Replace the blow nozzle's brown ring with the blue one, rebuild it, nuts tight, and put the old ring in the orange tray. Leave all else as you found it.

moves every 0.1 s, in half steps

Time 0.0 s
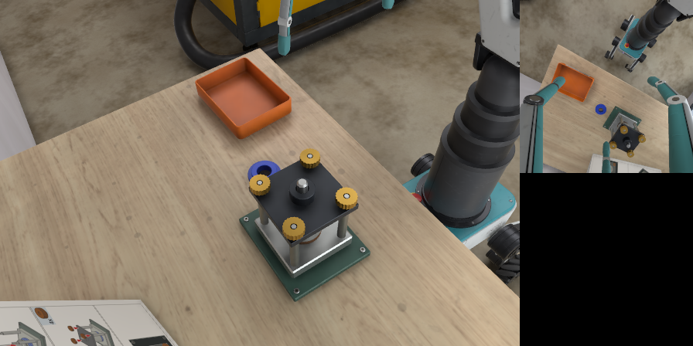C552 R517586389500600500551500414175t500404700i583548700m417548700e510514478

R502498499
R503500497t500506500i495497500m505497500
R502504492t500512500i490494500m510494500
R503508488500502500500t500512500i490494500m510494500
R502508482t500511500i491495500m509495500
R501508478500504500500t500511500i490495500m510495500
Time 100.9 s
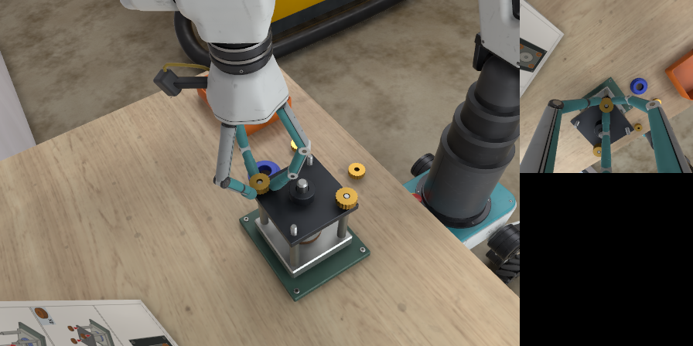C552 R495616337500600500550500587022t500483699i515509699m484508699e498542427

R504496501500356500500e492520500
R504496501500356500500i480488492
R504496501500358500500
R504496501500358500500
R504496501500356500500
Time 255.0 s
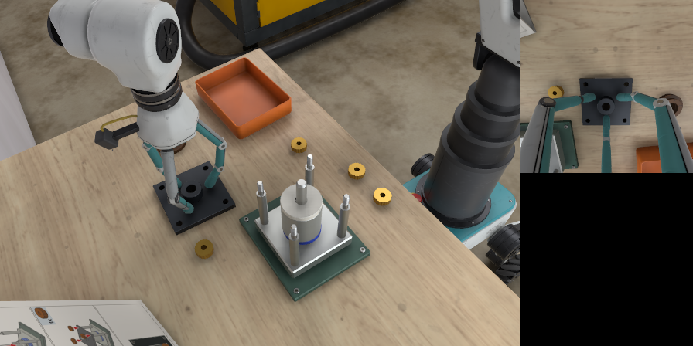C552 R466643354500600500504500600043t500470699i524514698m477514698e487567441

Rt500511498i486492497m514492497
Rt500515497i482490495m517490495
Rt500513496i483490494m518490494
R504486499t500514496i481490494m519489494
R504466499m519489494
R509432496i482490494e505466495
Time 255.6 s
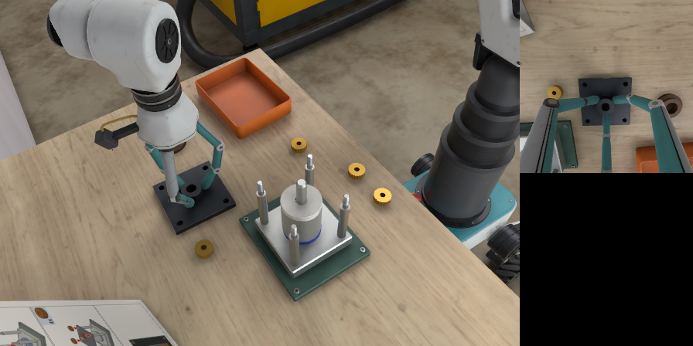C552 R466642354500600500504500600028t500478697i517510698m482511698e487567441

R518394492500498500500m519488493e510448492
R533370485e516436487
R549362479500496500500
R565366471
R579376464500496500500
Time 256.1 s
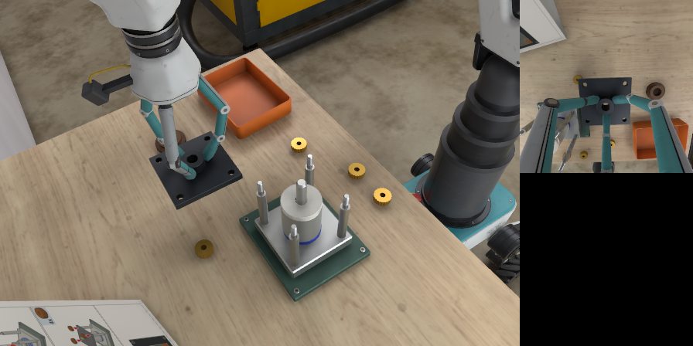C552 R472619351500600500502500600028t500478697i517510698m482511698e490554439

R591386459
R600398453500496500500
R612412450
R621430446500496500500
R621458446
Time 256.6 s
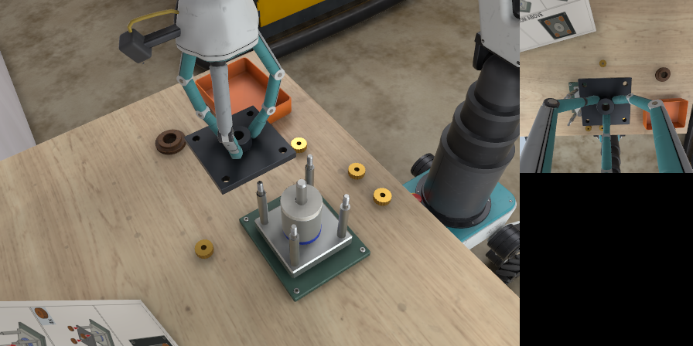C552 R492599342500600500500500600028t500478697i517510698m482511698e496544429

R612492450
R591522459500498500500
R563546472500498500500
R535548484500498500500
R518532494
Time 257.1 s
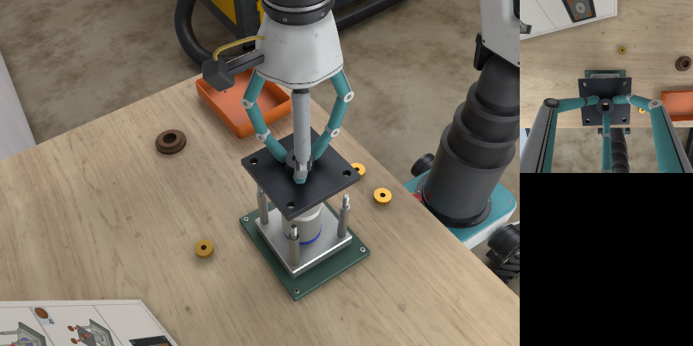C552 R508603334500600500499500600028t500478697i517510698m482511698e499545422

hold
hold
hold
hold
R502498500
R500502500
